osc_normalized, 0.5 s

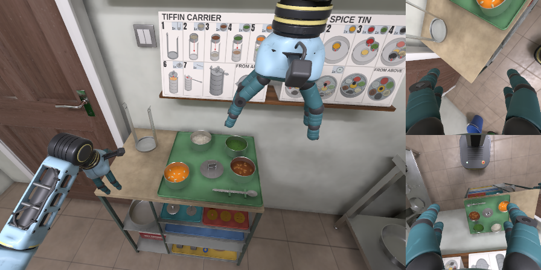R 411 -27 1307, 0 0 -100, 0 100 0, 112, tips 19 -66 131, 19 66 131, -19 66 131, -19 -66 131. L 446 433 979, 39 16 -91, -70 -58 -40, 112, tips 19 66 131, 19 -66 131, -19 -66 131, -19 66 131. Base. Head 14 41. Camera 135 22 1495, 73 18 -66, 24 -97 0

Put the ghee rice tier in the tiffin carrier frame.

[0.000, -0.002, 0.000, 0.000, 0.000, 0.000, -1.00, 0.000, 0.000, 0.000, 0.000, 0.000, 0.000, 0.000, 0.000, 0.000, 0.000, 0.000, 0.000, -0.026, -0.256, -0.214, 0.171, 0.153, -0.200, -1.00, 0.000, 0.000, 0.000, 0.000, 0.000, 0.000, 0.000, 0.000, 0.000, 0.000, 0.000, 0.000, 0.000, 0.000, 0.000, 0.000, 0.000]
